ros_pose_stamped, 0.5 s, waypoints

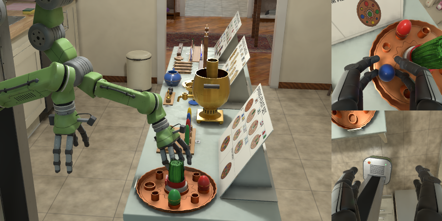R 312 -158 202, 4 6 -100, 14 -99 -5, 126, tips 18 -74 147, 18 74 147, -18 74 147, -18 -74 147. L 572 139 48, 52 -11 -85, -20 -98 0, 32, tips 18 24 147, 18 -24 147, -18 -26 147, -18 26 147. Base. Camera 950 -1197 869, -29 87 -40, 95 31 0
right_pose: {position: {x: 0.3122, y: -0.1580, z: 0.2017}, orientation: {x: -0.997, y: -0.068, z: -0.022, w: 0.026}}
right_gripper: {position: 0.1261}
right_thumb: {thumb_x: 0.0184, thumb_y: -0.0738, thumb_z: 0.1467}
right_index: {index_x: 0.0184, index_y: 0.0737, index_z: 0.1467}
right_middle: {middle_x: -0.0184, middle_y: 0.0737, middle_z: 0.1467}
right_ring: {ring_x: -0.0184, ring_y: -0.0737, ring_z: 0.1467}
left_pose: {position: {x: 0.5721, y: 0.1391, z: 0.0480}, orientation: {x: 0.956, y: -0.097, z: 0.275, w: 0.028}}
left_gripper: {position: 0.0317}
left_thumb: {thumb_x: 0.0183, thumb_y: 0.0240, thumb_z: 0.1468}
left_index: {index_x: 0.0184, index_y: -0.0237, index_z: 0.1468}
left_middle: {middle_x: -0.0184, middle_y: -0.0257, middle_z: 0.1468}
left_ring: {ring_x: -0.0184, ring_y: 0.0263, ring_z: 0.1470}
base: {forward: 0.0000, left: 0.0000, turn_left: 0.000}

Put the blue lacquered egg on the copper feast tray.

right_pose: {position: {x: 0.3118, y: -0.1581, z: 0.2017}, orientation: {x: -0.997, y: -0.068, z: -0.022, w: 0.027}}
right_index: {index_x: 0.0184, index_y: 0.0736, index_z: 0.1467}
right_middle: {middle_x: -0.0184, middle_y: 0.0736, middle_z: 0.1467}
left_pose: {position: {x: 0.5712, y: 0.1395, z: 0.0449}, orientation: {x: 0.956, y: -0.097, z: 0.275, w: 0.028}}
left_gripper: {position: 0.0440}
left_thumb: {thumb_x: 0.0183, thumb_y: 0.0325, thumb_z: 0.1468}
left_index: {index_x: 0.0184, index_y: -0.0322, index_z: 0.1468}
left_middle: {middle_x: -0.0184, middle_y: -0.0131, middle_z: 0.1422}
left_ring: {ring_x: -0.0184, ring_y: 0.0128, ring_z: 0.1415}
base: {forward: 0.0001, left: 0.0000, turn_left: 0.000}
